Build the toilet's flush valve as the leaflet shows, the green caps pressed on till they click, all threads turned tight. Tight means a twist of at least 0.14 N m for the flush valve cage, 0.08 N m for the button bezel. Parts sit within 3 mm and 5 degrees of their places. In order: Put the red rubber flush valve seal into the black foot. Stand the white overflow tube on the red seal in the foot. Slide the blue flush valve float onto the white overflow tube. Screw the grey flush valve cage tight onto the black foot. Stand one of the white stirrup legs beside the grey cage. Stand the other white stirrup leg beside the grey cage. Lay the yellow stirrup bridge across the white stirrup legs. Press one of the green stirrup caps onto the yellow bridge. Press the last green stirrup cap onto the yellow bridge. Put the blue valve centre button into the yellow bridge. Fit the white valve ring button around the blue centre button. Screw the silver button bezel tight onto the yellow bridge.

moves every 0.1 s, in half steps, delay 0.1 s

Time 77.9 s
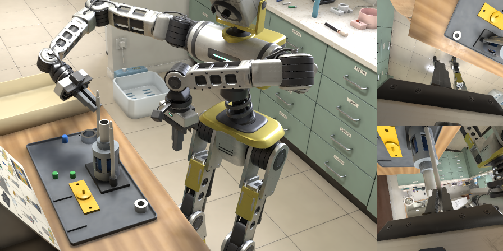C532 R443711605574549454553500585010e434666692 L505709553501600499438501578000e572638535

R499520498
R500520500
R500522500
R498532501501500502500
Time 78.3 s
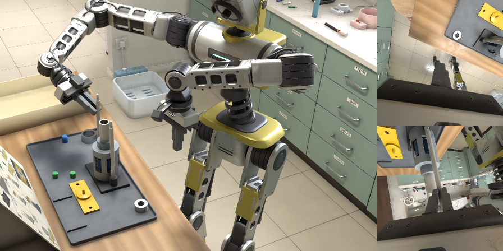C532 R443713604575547453553501585010e433666691 L505709553501600499438501578000e572638535

R497540502
R497546505
R495540504
R497532502
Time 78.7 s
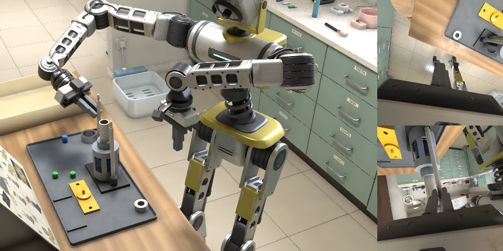C532 R443716604575546453553501585011e433667691 L505709553501600499438501578000e572638535

hold
hold
R498504504
R498484504
R500472500
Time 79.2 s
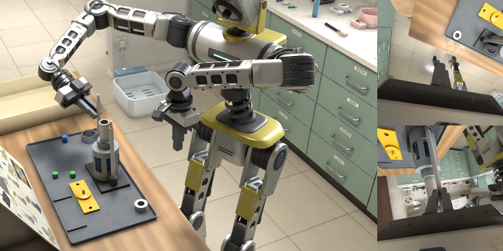C532 R443716605574548453553500585010e433667692 L505709553501600499438501578000e572638535

R502472499
R502486499
R500496500
hold
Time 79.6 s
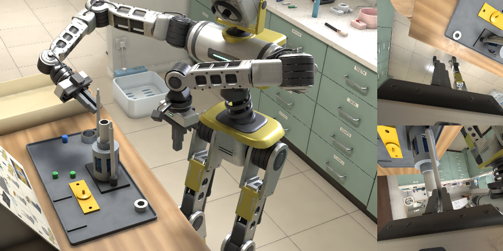C532 R443711604574549454553500585010e434666692 L505709553501600499438501578000e572638535

hold
R498506501499500498500
R496514501498500494500
R496518501498500494500
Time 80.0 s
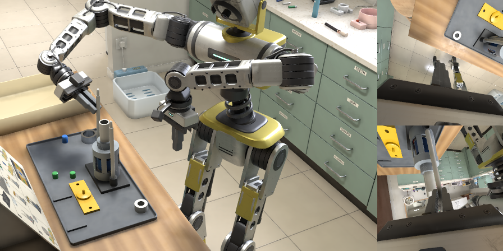C532 R443713605575547453553500585010e433667692 L505709553501600499438501578000e572638535

R498516501498500494500
R500508500
hold
R500500500
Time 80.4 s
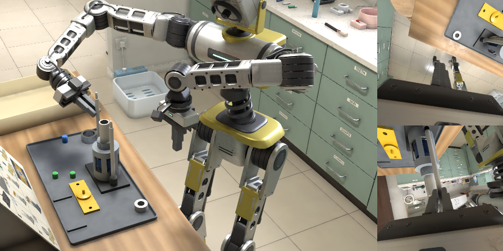C532 R443715605576545453553499585010e433668691 L505709553501600499438501578000e572638535

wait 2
R498504501
R498508501
R500510500
R500510500
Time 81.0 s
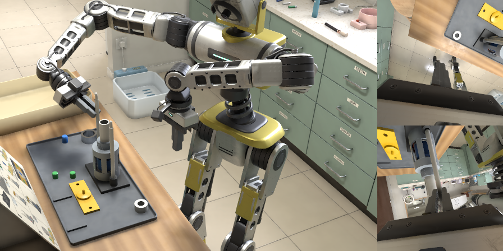C532 R442716605576545453553499585010e433668691 L505709553501600499438501578000e572638535

R500510500
R500512500
R500512500
R500510500
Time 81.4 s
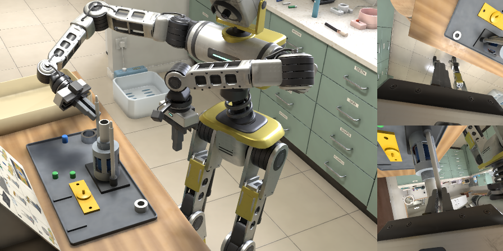C532 R442718605576545453553499585010e433669690 L505709553501600499438501578000e572638535

R500510500
R500510500
R500510500
R500512500e498496491
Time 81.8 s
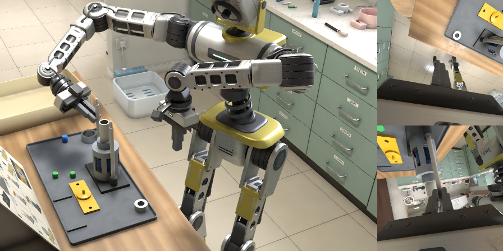C532 R442721605576545453553499585010e433669690 L505709553501600499438501578000e572638535

R500512500
R500508500
R501506502
hold
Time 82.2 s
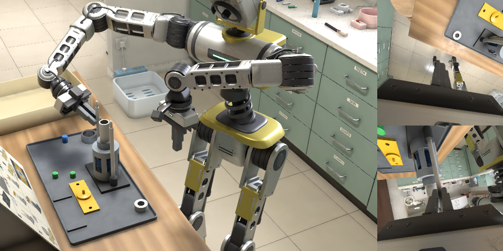C532 R443723605576545453553499585010e432669689 L505709553501600499438501578000e572638535

hold
hold
R500500500500500500514
hold
hold
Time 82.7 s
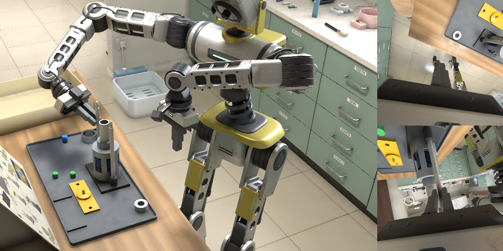C532 R443723605576545453553499585024e432669689 L505709553501600499438501578000e572638535

hold
hold
hold
hold
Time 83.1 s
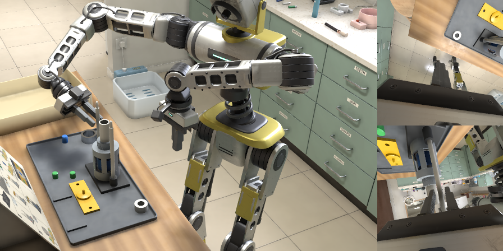C532 R443723605576545453553499585024e432669689 L505709553501600499438501578000e572638535

hold
hold
R483490511
R466482519
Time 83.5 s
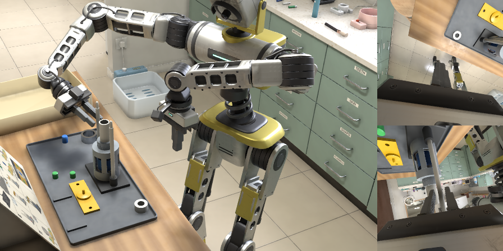C532 R441722606576545453553499585024e433669689 L505709553501600499438501578000e572638535

R464484516501500502500 L500500500
R467492506
R462504481504500505500
R457516455505500509500
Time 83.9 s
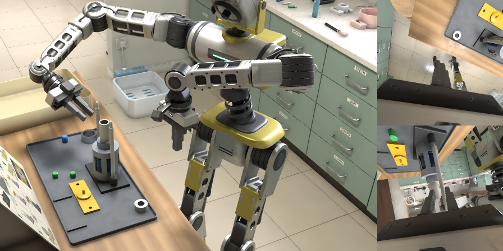C532 R433720607575547454553499585024e432668686 L505709553501600499438501578000e572638535

R456524425511500517500
R461530403517500528497
R487538393523500538500
R512548393528502545500
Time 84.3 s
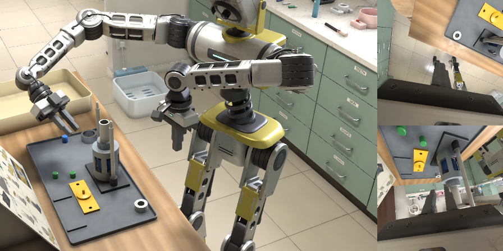C532 R426727587565565461553499585021e430667664 L505709553501600499438501578000e572638535

R530562402526502546500
R538576416522502541500e518500420
R536580436518502532500e517522431
R528576452513502523500e518526440
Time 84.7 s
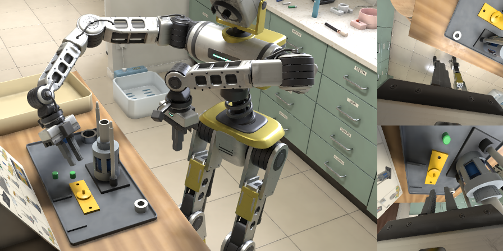C532 R433742569542587474554499584021e434667646 L505709553501600499438501578000e572638535

R518562471508500514500e517522454
R510546484503500508500e512516470
R503524495
hold
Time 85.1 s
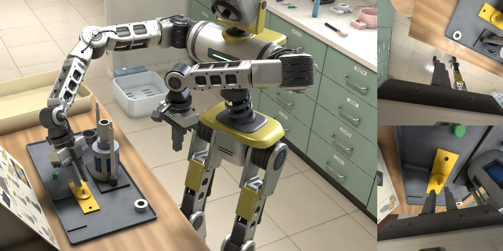C532 R436752565536591477554500584021e437671638 L505709553501600499438501578000e572638535

hold
hold
R498516501501500502500
R497530502
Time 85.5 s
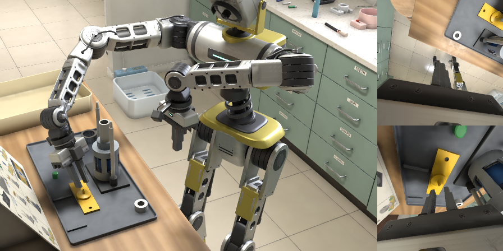C532 R436753565535591477554500584021e437671638 L505709553501600499438501578000e572638535

R500534503
R500526500
R500516500
hold
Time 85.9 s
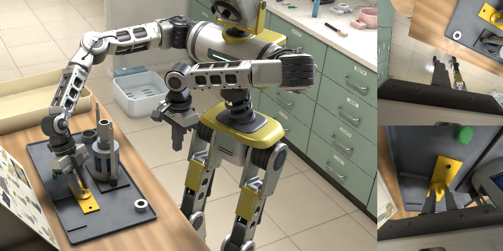C532 R436759565535591478554500584021e437675637 L505709553501600499438501578000e572638535

hold
R500500500500500500479
hold
hold
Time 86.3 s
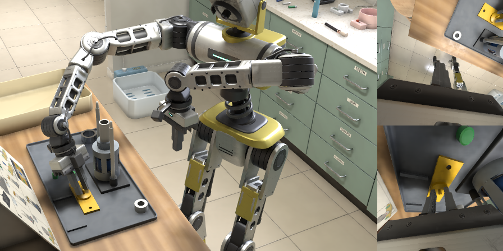C532 R436759565535591477554500584007e437675637 L505709553501600499438501578000e572638535

hold
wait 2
R500480500
R500458500
R496436501
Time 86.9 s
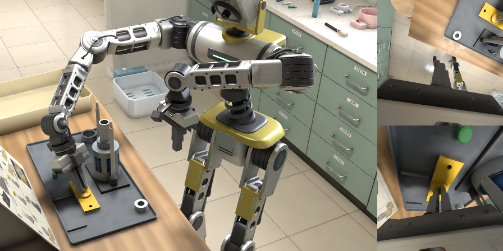C532 R435755565535591477554500584007e437672638 L505709553501600499438501578000e572638535

R494420502
R488402504
R485392507
R486388511
